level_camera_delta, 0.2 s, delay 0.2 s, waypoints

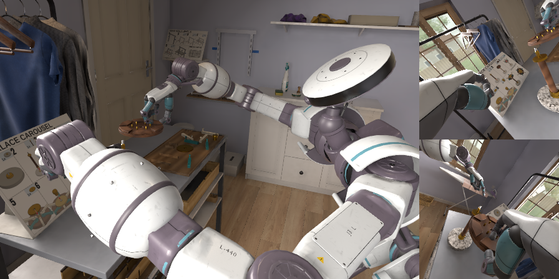R -192 383 1088, -15 98 -14, -74 -21 -64, 15, tips 24 32 135, 26 80 135, 9 56 78. L -366 405 667, -23 94 24, 65 33 -68, 0, tips 45 -96 117, 40 -136 150, 7 -49 81. Base. Camera 1469, 1 37 93, 100 -4 0

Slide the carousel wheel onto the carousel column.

R480460410499506500486t502520491i503483493m500500500 L500500500500500500500t500500500i500500500m500500500 B500500500
